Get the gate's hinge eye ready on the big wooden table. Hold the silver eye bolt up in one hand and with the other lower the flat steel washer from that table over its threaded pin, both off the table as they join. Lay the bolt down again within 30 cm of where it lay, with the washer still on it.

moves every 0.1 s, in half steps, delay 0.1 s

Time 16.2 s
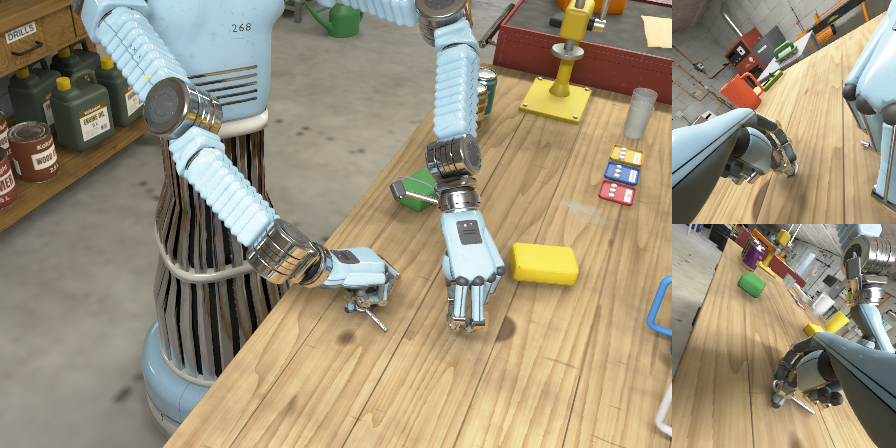C538 R521700455500600501584499554023t516570627i525609627m507610627r491563567l479561559e448633486 L558693442499600505480495598005t516422626i526402628m506400627r491436558l478437551e553610543

Rr500500496l501500497
Rr499500496l500500497
hold
Rr499500496l500500497
hold
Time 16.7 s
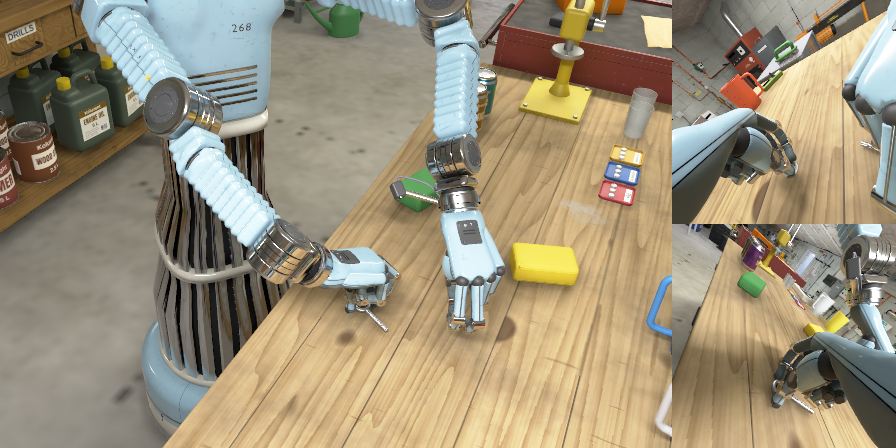C538 R521700455501600500584499554023t516570627i526609627m507610627r490563562l479561554e448633486 L558693442499600505480495598005t516422626i526402628m506400627r491436558l478437551e553610543

Rr500501497l500501497
hold
R497504499
Rr499502499
R497502499
R497500499e500498500
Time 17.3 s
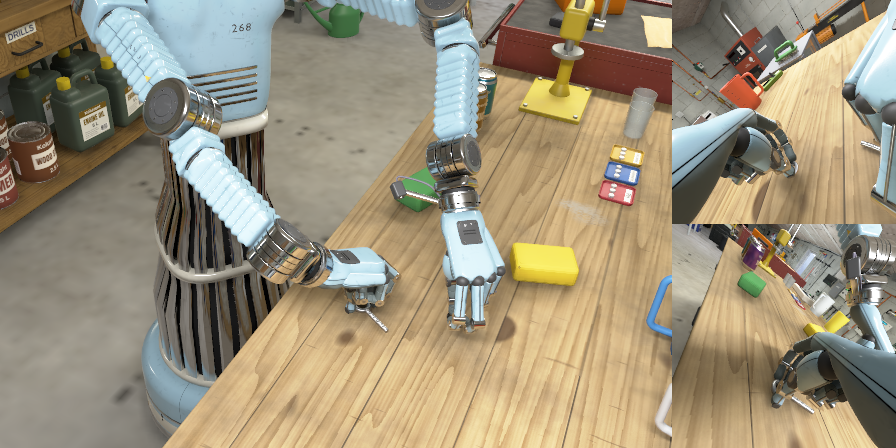C538 R521700455500600500584500554023t516570627i526609627m507610627r490563558l478562551e448633486 L558693442499600505480495598005t516422626i526402628m506400627r491436558l478437551e553610543

hold
R500498500
Re494506497
R500496500
R498496501
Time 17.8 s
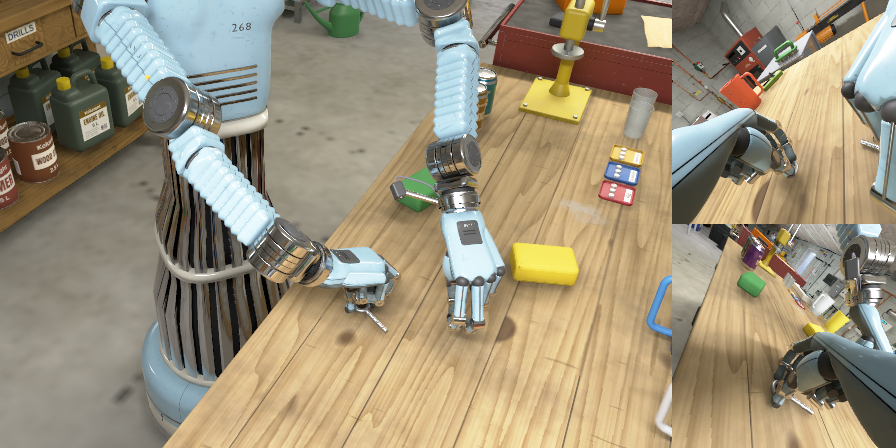C538 R521700455500600500584500554022t516570627i526608627m507610627r490564557l478562551e448633485 L558693442499600505480494598005t516422626i526402628m506400627r491436558l478437551e553610543

R498494501
R498492501t500504500m500496499
R497486499t500502501
R499478498t500502500i500499500m500498500
R500474500t500504498i500495500m500495500
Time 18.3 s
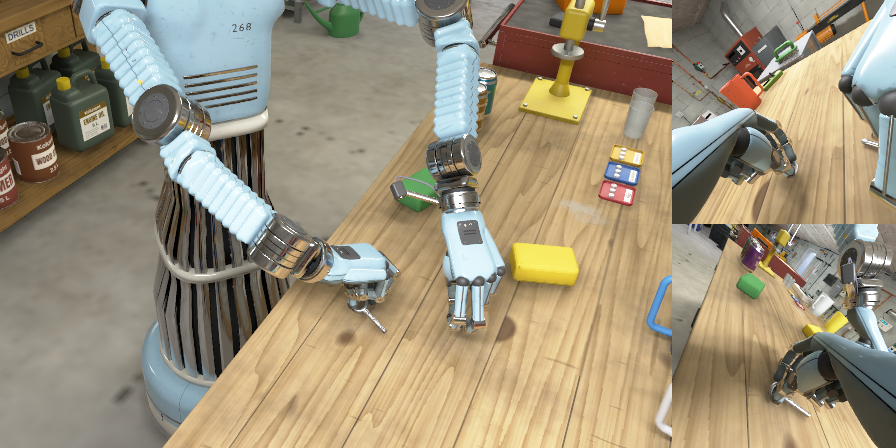C538 R521697455500600500584500554014t516575627i525606627m507606626r490564557l478562551e443636484 L558693442499600505480494598005t516422626i526402628m506400627r491436558l478437551e553610543

R499476503t500506497i500494500m500494500
R498486501t500499500i500496501m500496501r501499514l502498512
Rt500496501i500496501m500496501
Rt500500501i500496501m500496501
Rt500503500i500495500m500495500
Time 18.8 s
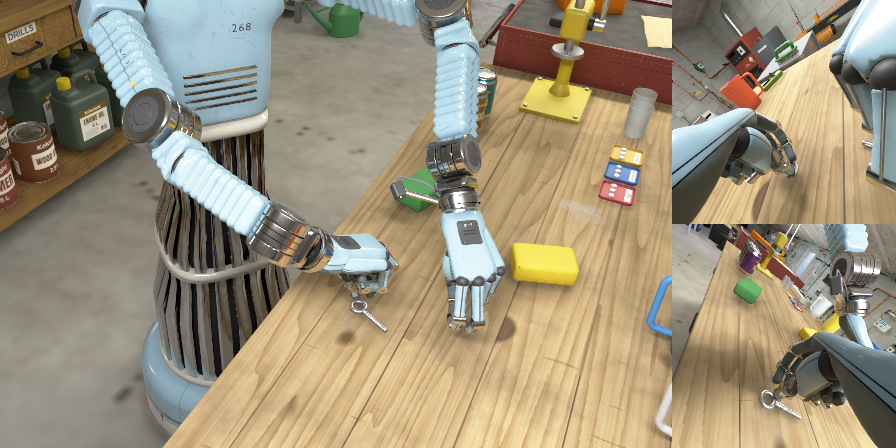C538 R521693454500600500585500553007t516577626i526601628m507600627r491563568l479560560e440637482 L558693442499600505480495598005t516422626i526402628m506400627r491436558l478437551e553610543

Ri500495500m500495500
Rt500498500i500498500m501500500
R499500498500502500500t499490502i500515500m500516500
R497500499500506500500t500487501i501519500m500520500
R496502500500510500500i500516500
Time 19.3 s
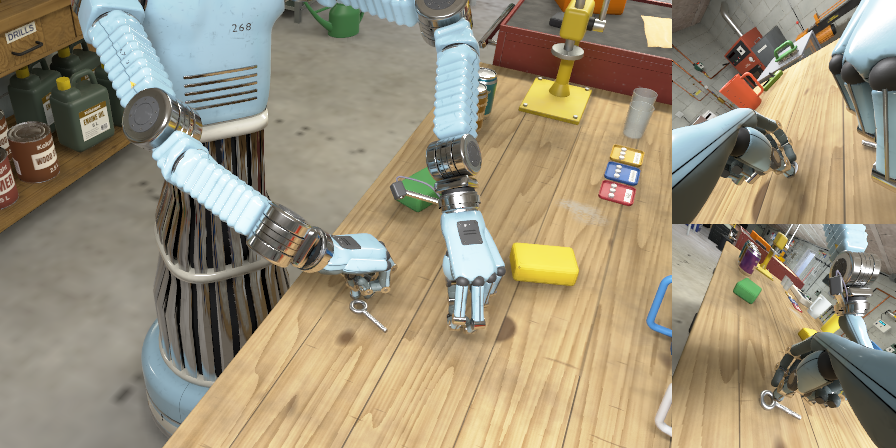C538 R521693454500600500585500553005t516576627i526598628m507599627r491563571l479560563e440637482 L558693442499600505480494598005t516422626i526402628m506400627r491436558l478437551e553610543

R495502499500512500500t501493499
R497502499500510500500
R497502499500510500500
R498508501500508500500t500499500
R498518501
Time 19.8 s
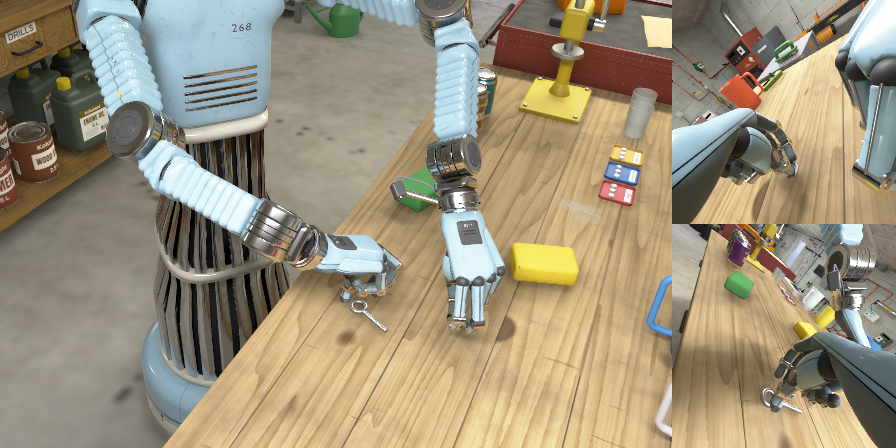C538 R520693454499600500590500545034t516564627i526614628m507614627r491563571l479560563e433643482 L558693442499600505480494598005t516422626i526402628m506400627r491436558l478437551e553610543

R500524500
R500526500
R500524500
R498520501
R498512501
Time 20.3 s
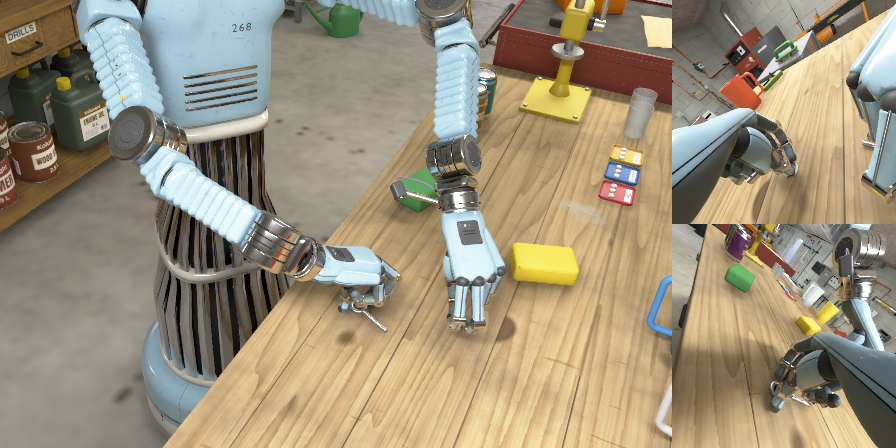C538 R520700454500600500590500543034t516563627i526614628m507614627r491563571l479560563e434645483 L558693442499600505480494598005t516422626i526402628m506400627r491436558l478437551e553610543

Ri500501500
hold
Ri500502501
Ri500500501m500499500
Rt500504499i500495501m500495500
hold
R497510499t500504499m500495500
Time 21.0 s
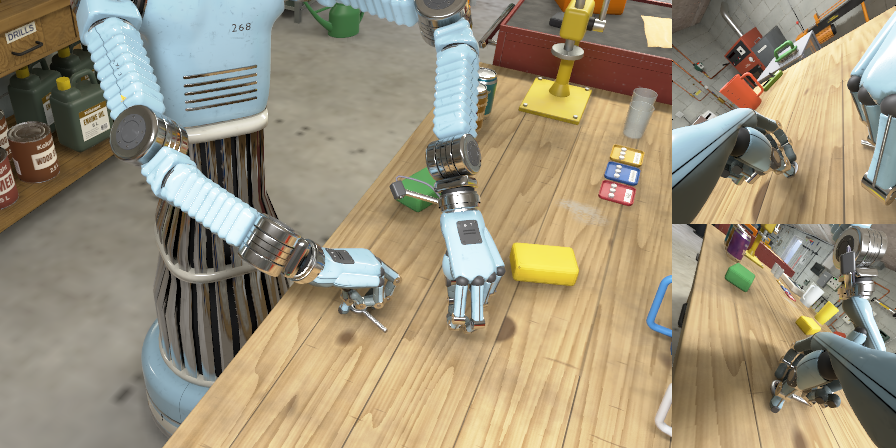C538 R520700454500600500590499543032t516564627i526613627m507613627r491563571l479560563e434645483 L558693442499600505480495598005t516422626i526402628m506400627r491436558l478437551e553610543

Rt500504502i500495501m500495501
R495510499498500501500i500495500m500500501
Rt500499500m500501500
Rt500502499i499500500m500499499 L500500500
Rt500504499i499499500m500496499r499500499l501500498
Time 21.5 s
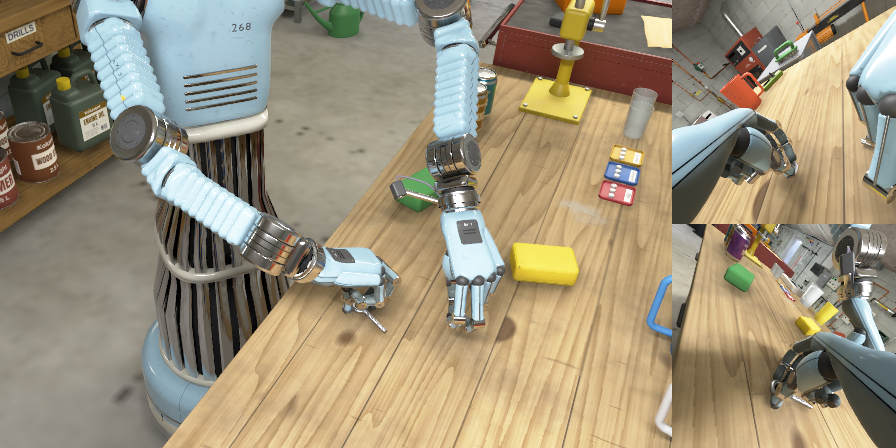C538 R520700454501600500590499543024t517569628i526608627m507610628r491563571l479560563e434645483 L558693442499600505480495598005t516422626i526402628m506400627r491436558l478437551e553610543

Rt500508499i499498500m500495499r499499496l501500496
Rt500509499i499497500m500494499
Ri499496500r500500496l501500496
Rr500500496l501500496
Rr500500496 L500500500
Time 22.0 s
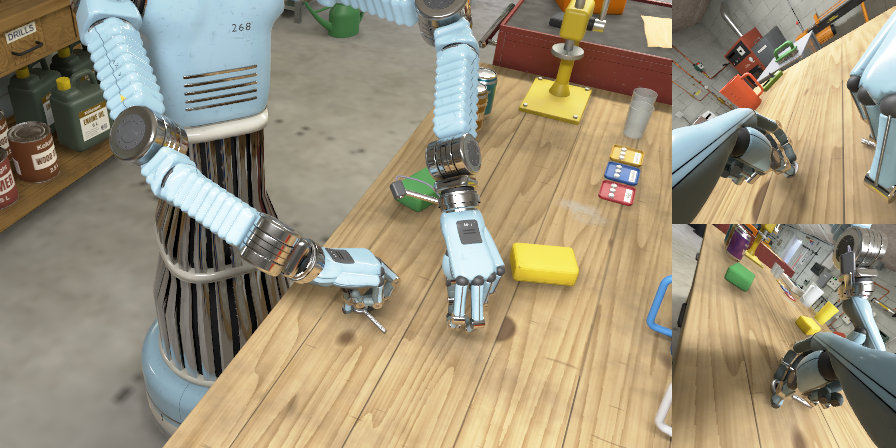C538 R520700454501600500590499543023t516570628i525609627m507609627r490563567l479560559e434645483 L558693442499600505480495598005t516422626i526402628m506400627r491436558l478437551e553610543

Rr500500496l501500497
Rr500500496l501500497
L501500497
Rr499500497l500500497
hold
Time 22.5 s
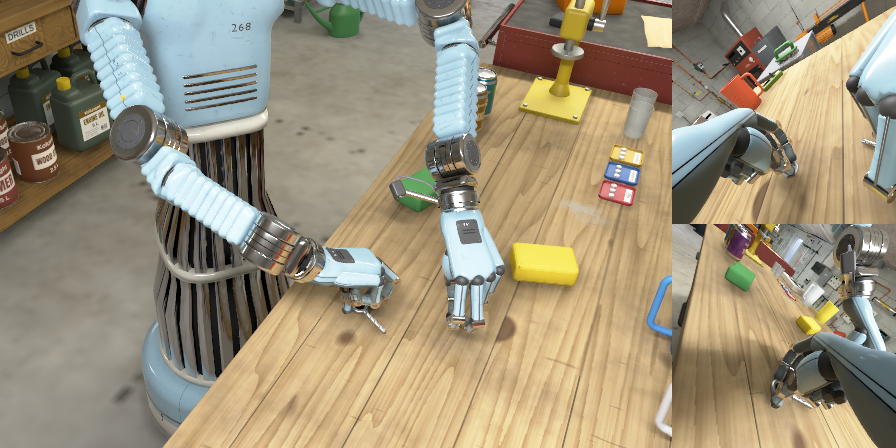C538 R520700454500600500590500543023t516570628i525609627m507609627r491562562l479561554e434645483 L558692442499600505480495598005t516422626i526402628m506400627r491436558l478437551e553610543

Rt500506498i500497500m500496499r499501498l500501498
R497510499r500502498
Rt500505499i500498500l500502498
R496506500 L500500500
R497504499t500504499r499502499
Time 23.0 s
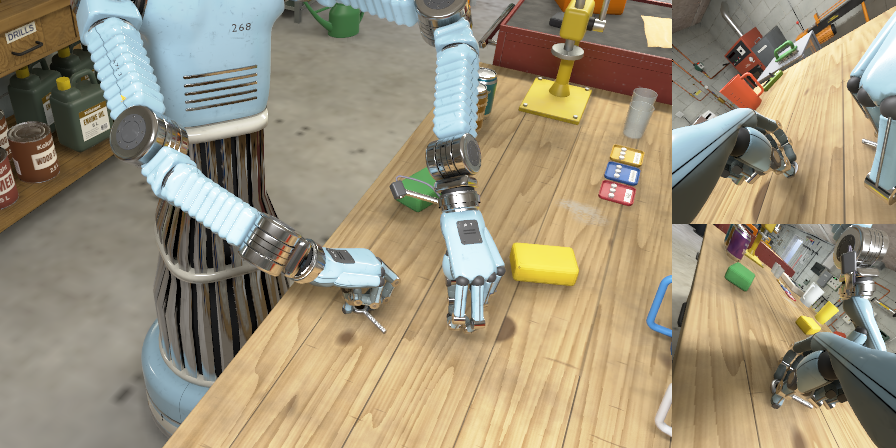C538 R520700454500600500590500543023t516569628i526608627m507609627r491563558l478562551e434645483 L558693442499600505480495598005t516422626i526402628m506400627r491436558l478437551e553610543

R498502501m500497500
R498500501l501500500 L500500500
R497498499i500499500r500500501
R497496499l501499501
R498496501
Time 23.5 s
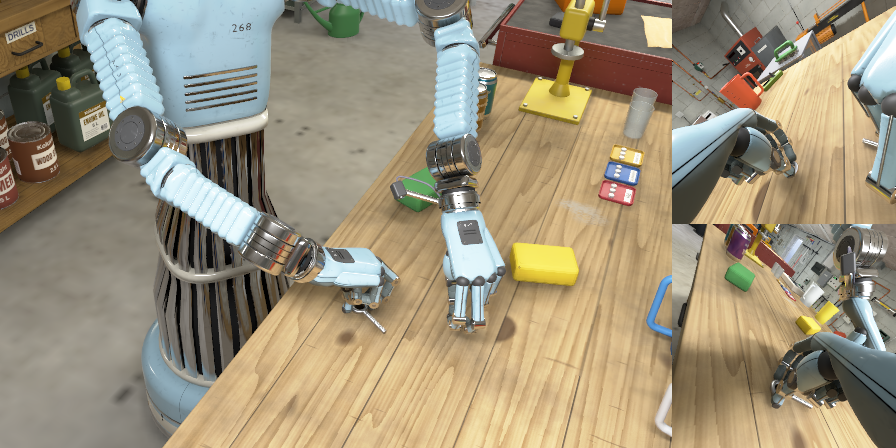C538 R520700454500600500590500543023t516570627i526609627m507609628r490565558l478563551e434645483 L558693442499600505480495598005t516422626i526402628m506400627r491436558l478437551e553610543

hold
R498500501t501502501i499498500
Rm500496499r500500501
R500500500
hold
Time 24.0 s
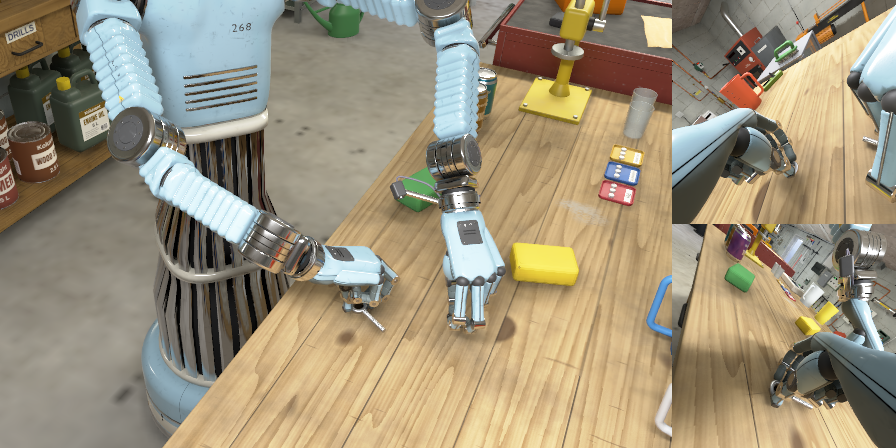C538 R520699454500600500590500543021t516571628i525608627m507609628r490564559l478562552e433645483 L558693442499600505480495598005t516422626i526402628m506400627r491436558l478437551e553610543

hold
R498500501t500503499i500499500m500497499
Rt500502500m500499500
R498502501t500499500i500501500m500501500
Rt500497499i500503500m500503500
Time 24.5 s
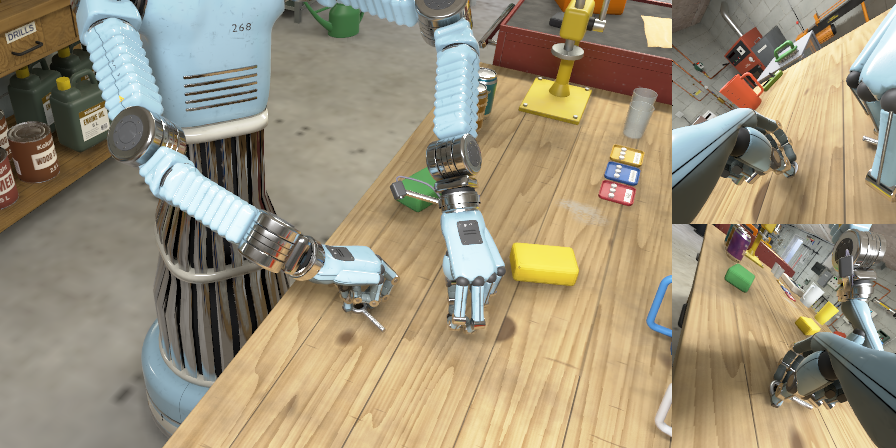C538 R520699454500600500590500543021t516571629i525608627m507609628r491564559l478562552e433645483 L558693442499600505480494598005t516422626i526402628m506400627r491436558l478437551e553610543

Rt500496498m500502500
R500502500t500494499
hold
hold
Rt501504498r500499503l501499503
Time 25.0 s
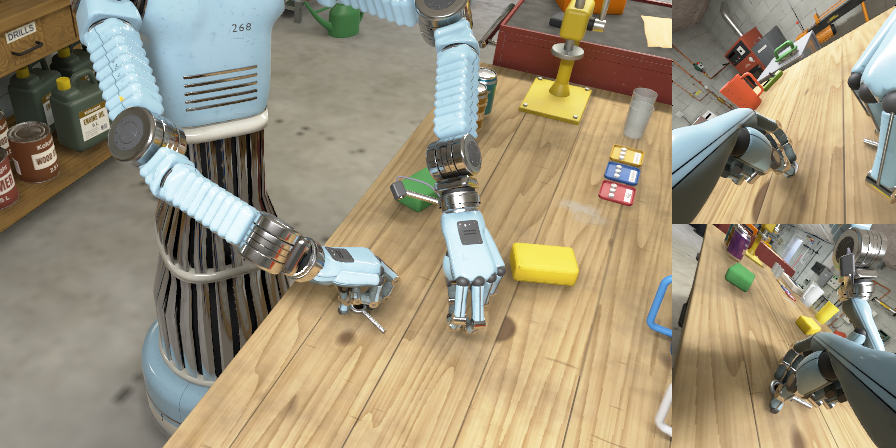C538 R520699454500600500590500543031t516563628i525611627m507611628r491564559l478562552e434645483 L558693442499600505480494598005t516422626i526402628m506400627r491436558l478437551e553610543

Rr500497505l501499505
R500502500i500499500m500498499r500499509l501499510
Rt500507500i500495500m500494499r500500510
Rt500507499
Rt499505501i500501500m499500500l501500502
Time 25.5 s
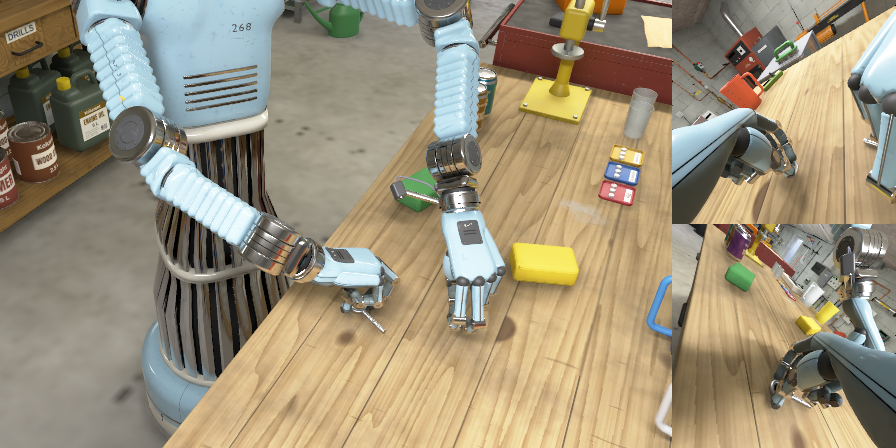C538 R520700454500600500590500543023t517569627i526609627m507609627r491562570l479560562e434645483 L558693442499600505480495598005t516422626i526402628m506400627r491436558l478437551e553610543

Rt500502500i500501500m500499500r500501500l501500499
Rt500503499i500499500m500498499r500500496l501500496
hold
Rt500503500r499500496l501500496
Rr499500496l501500497
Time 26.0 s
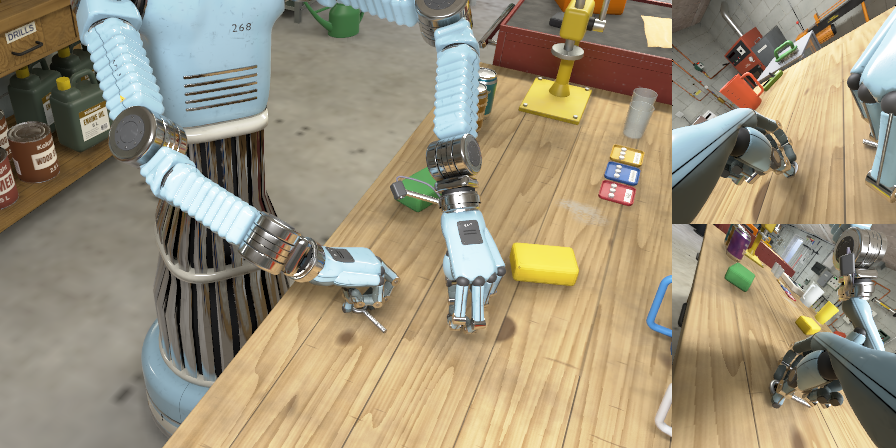C538 R520699454500600500590500543022t516570627i526609627m507609628r491562568l479561559e434645483 L558693442499600505480495598005t516422626i526402628m506400627r491436558l478437551e553610543

R493502504500506500500
R483502507500516500500m500497499r500500496l501500497
R472502512500524500500
R464502517500530500500t501503499r500501497l500501497
R461502521502534499500
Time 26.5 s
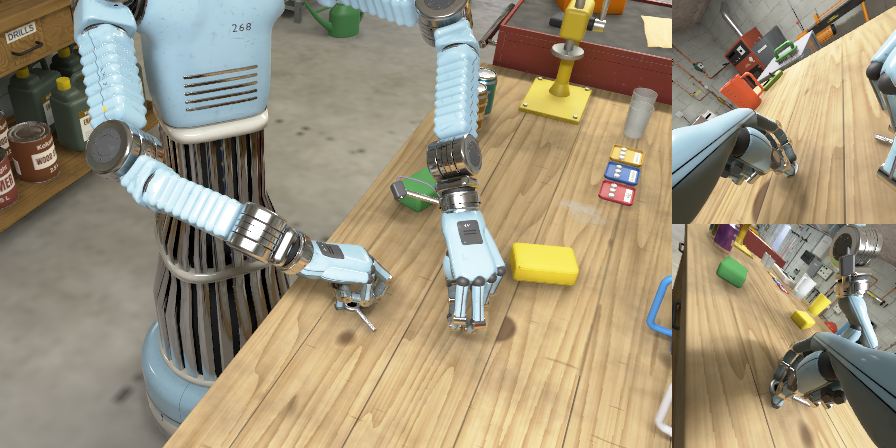C538 R516699456500600499595501530023t516570628i526609627m507610628r491562563l479561555e424651483 L558693442499600505480494598005t516422626i526402628m506400627r491436558l478437551e553610543

R459502522502536499500
R459502522502536499500r499502499e420528517
R459502522502536499500
R461502521500536500500
R461502521501536502500
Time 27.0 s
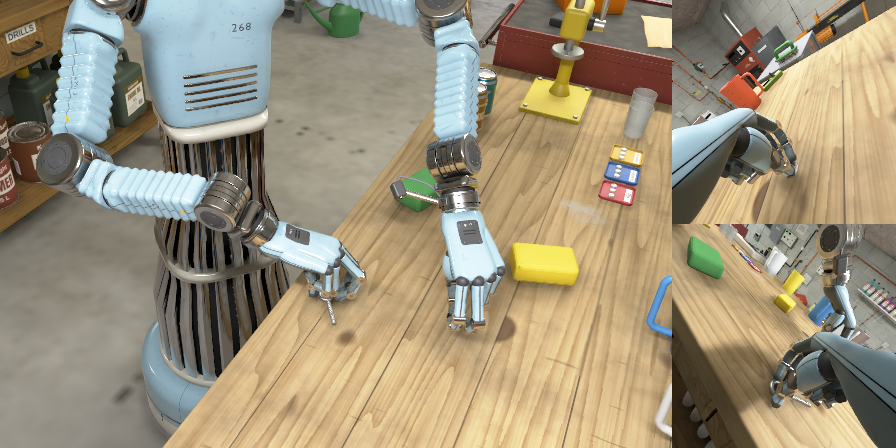C538 R505699461500600500600500496022t516570627i526609627m507610628r490564561l479562554e401661487 L558693442499600505480494598005t516422626i526402628m506400627r491436558l478437551e553610543

R463502520503534501500
R466502518502530499500
R473502514500524500500
R480502509500518500500
R486502508500514500500
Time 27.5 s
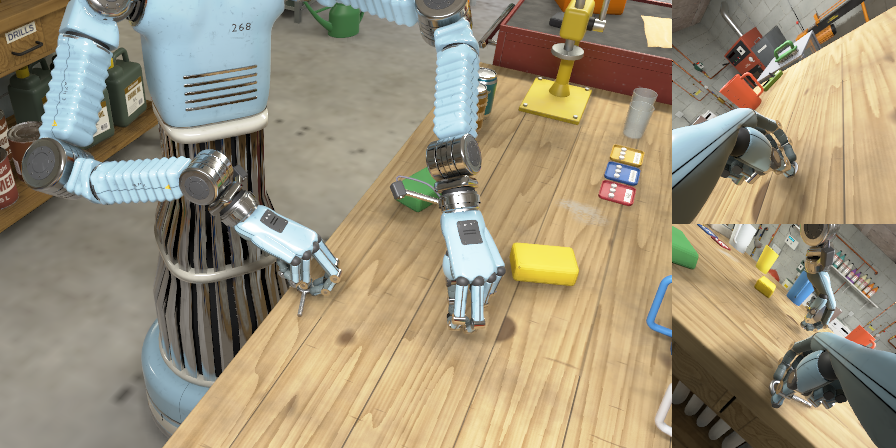C538 R497699465500600500595500469022t516570627i526609627m507610628r490564561l479562554e391668496 L558693442499600505480494598005t516422626i526402628m506400627r491436558l478437551e553610543

R488502507501512502500
R490502506501508502500
R495502503500504500500
hold
hold
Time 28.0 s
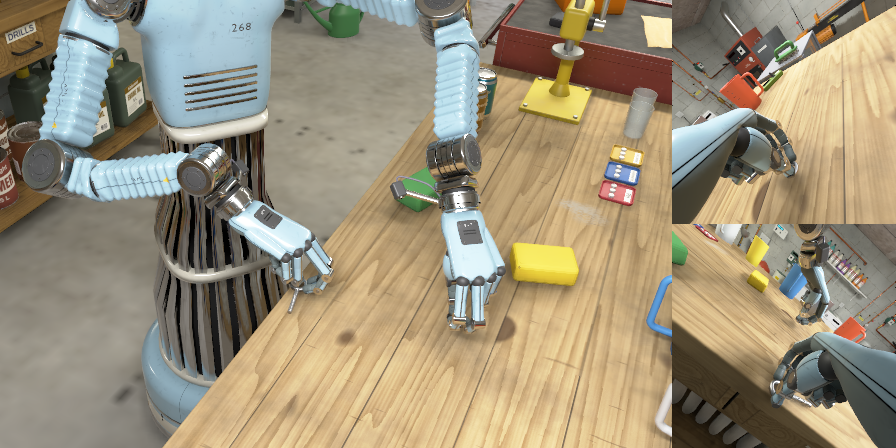C538 R495699466500600500592500462022t516570627i526609627m507610628r490564561l479562554e389671499 L558693442499600505480495598005t516422626i526402628m506400627r491436558l478437551e553610543

R497502502500506500500
R497502502500514500500
R495502503500516500500
R495502503500514500500t501502500m500497499
R497502502501510502500t500501500i500499500m500499500
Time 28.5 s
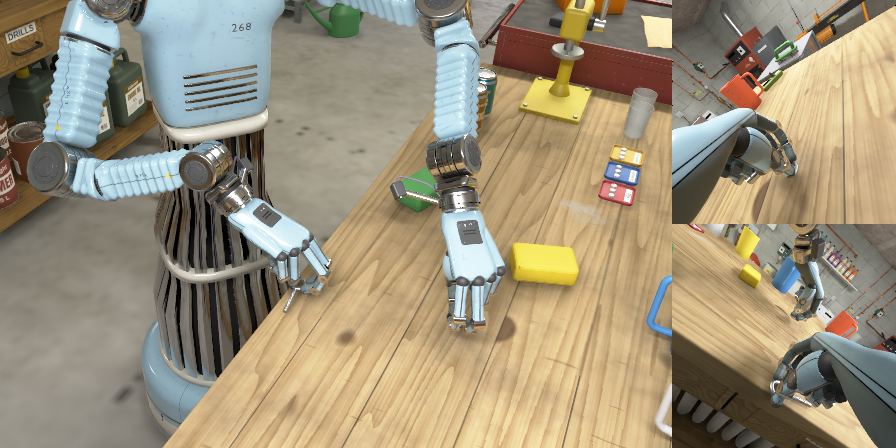C538 R494699466501600500588499453022t516570627i526609627m507610628r490564561l479562554e390673502 L558693442499600505480494598005t516422626i526402628m506400627r491436558l478437551e553610543

Rt500499498i500501500m500501500
Rt500498499i500504500m500504500
Rt500495499i500505500m500505500
hold
hold
